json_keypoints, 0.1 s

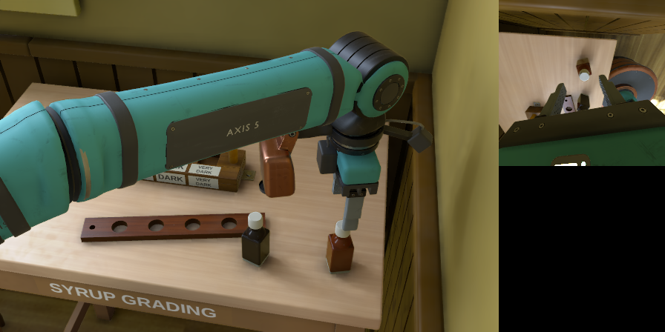R 459 -400 137, 1 1 -100, -96 -28 -1, 63. Camera -159 -390 761, 72 15 -67, 19 -98 -1
{"arm": {"points": [458.3, -400.5, 256.8, 498.6, -387.9, 137.2, 419.5, -411.4, 136.4]}}

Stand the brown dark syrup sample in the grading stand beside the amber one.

{"arm": {"points": [456.2, -405.7, 249.8, 496.2, -393.7, 130.0, 417.1, -417.2, 129.7]}}
